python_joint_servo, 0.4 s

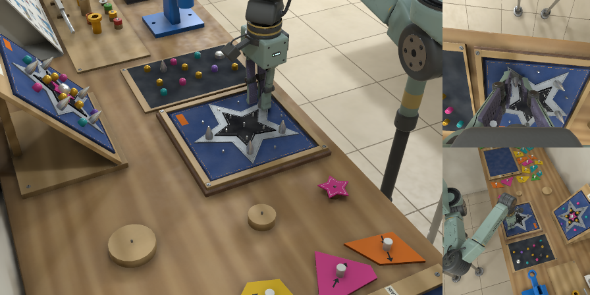R joints 95 100 -70 133 -68 97 37, 517 -145 36, 0 0 -100, -6 100 0, 19. Torso joints 574. Base. Camera 979 637 681, -32 -69 -65, -90 44 -2
arm.servo_j([1.663, 1.751, -1.217, 2.319, -1.194, 1.695, 0.650])
arm.gripper.move(0.019)
torso.move(0.574)
base.move(0.000, 0.000, 0.000)

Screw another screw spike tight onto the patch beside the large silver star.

arm.servo_j([1.662, 1.743, -1.211, 2.319, -1.197, 1.706, -0.323])
torso.move(0.573)
